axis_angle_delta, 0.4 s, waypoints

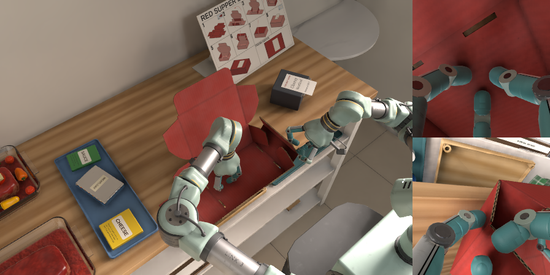R 441 -157 57, 29 42 -86, 11 88 47, 11, tips 0 -3 148, 17 10 109, -16 10 108. L 521 74 18, 0 0 -100, 100 -4 0, 21, tips 0 18 147, 17 -10 147, -16 -8 147. Base. Camera 29 513 1058, 50 -38 -78, -62 -79 -1

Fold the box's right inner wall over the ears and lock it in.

right position: 0.4 0.9 1.5; rotation: -0.06 0.96 0.27 9.2; gripper: 1.2; thumb: 0.0 0.6 -0.3; index: 0.0 0.0 0.1; middle: 0.0 0.0 -0.1
left position: -0.1 0.2 -1.5; rotation: 0.43 0.87 0.23 0.4; gripper: 2.7; thumb: 0.0 0.1 0.1; index: 0.0 -0.3 0.2; middle: -0.2 -1.0 0.2
base: 0.0 0.0 0.0
